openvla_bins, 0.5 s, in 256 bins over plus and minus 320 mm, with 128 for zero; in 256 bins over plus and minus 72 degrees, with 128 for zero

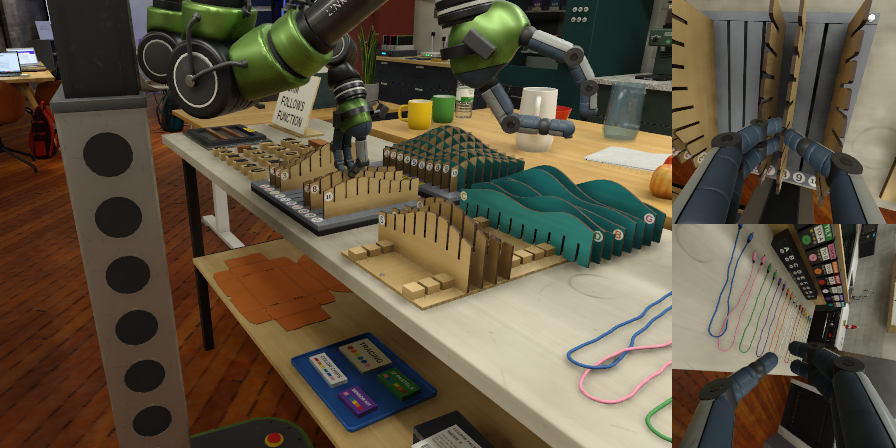R 245 -114 548, 75 66 -9, 53 -67 -51, 12, tips 0 -15 145, 12 14 147, -12 14 147. L 29 -109 1077, -4 83 55, 51 49 -71, 0, tips 0 7 143, 12 -8 146, -12 -7 147. Base. Camera 381, -1 -93 -36

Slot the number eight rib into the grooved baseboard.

128 128 128 128 128 128 25 128 128 128 128 128 128 128 128 128 128 128 128 128 128 128 12 128 138 133 128 118 133 128 118 133 128 128 128
